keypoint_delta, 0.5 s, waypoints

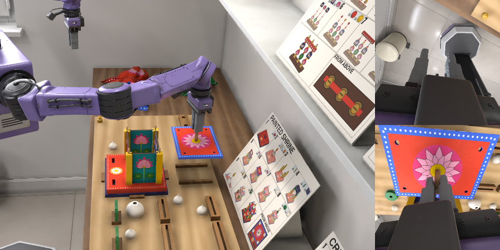R 82 800 1393, -1 100 0, 40 0 -92, 11. L -433 713 1879, 0 100 0, 40 0 -92, 32. Base. Camera 1012, 3 50 87, 100 -6 0

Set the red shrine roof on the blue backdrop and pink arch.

R401446486505501490497501509 L499500500501499500501500500 B500500500
